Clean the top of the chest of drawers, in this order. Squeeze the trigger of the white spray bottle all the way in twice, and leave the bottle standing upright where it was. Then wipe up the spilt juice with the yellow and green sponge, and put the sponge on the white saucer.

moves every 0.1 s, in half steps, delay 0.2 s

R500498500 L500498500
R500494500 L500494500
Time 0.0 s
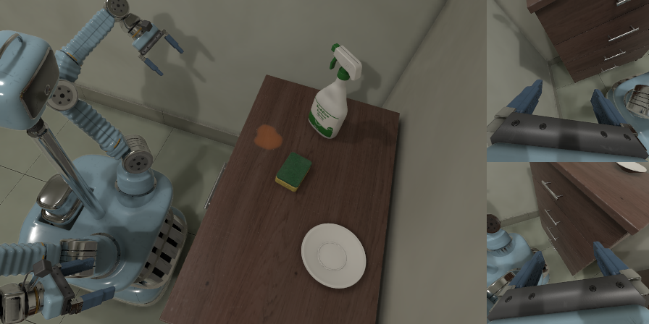C557 R432708302569558544568471432094e331713309 L451709482570567475438539432094e372700433

R502482501e500484500 L500482500e500484500
R502466501e500466500 L502466501e500466500
R502450501e500452500 L502452501e500452500
R500440500e503448499 L502442501e503450502
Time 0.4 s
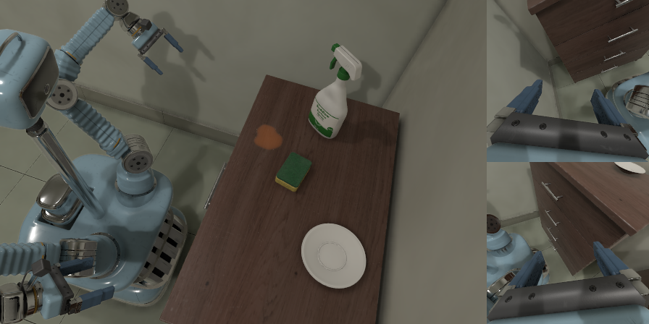C557 R432706302569558544568471432094e331713309 L451707482570567475438539432094e372699433

R500440500e504448501 L500440500e503450502
R500446500e503452499 L500446500e502452501
R500452500e500454500 L500454500e500454500
R502454501e500454500 L502454501e500454500
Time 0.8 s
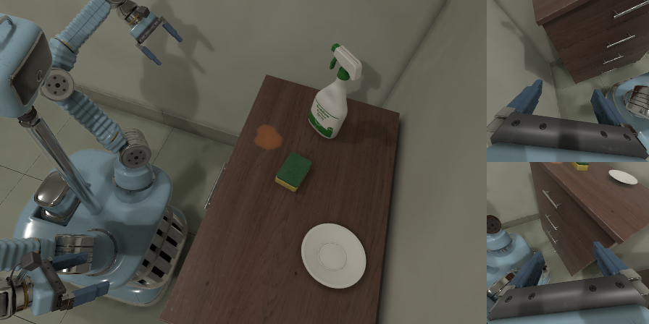C557 R432696302568558544568471432094e332703309 L451696482570567475438539432094e372689434

R502454501e500454500 L502452501e500454500
R500454500e500454500 L500454500e500454500
R500456500e498456499 L500458500e498456499
R500466500e494460501 L500466500e495458497
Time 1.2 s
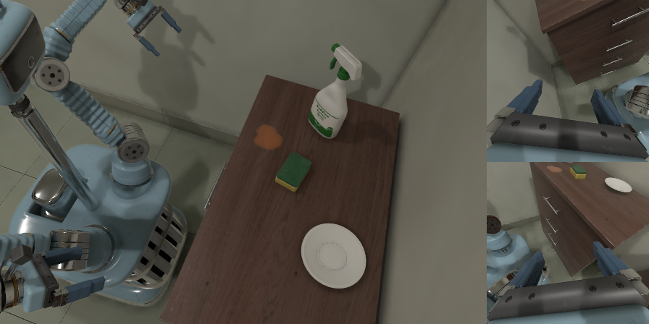C557 R432686302569558544568471432094e332694309 L451687482570567475438539432094e373680434

R502480501e496474499 L502480501e497472498
hold
hold
hold
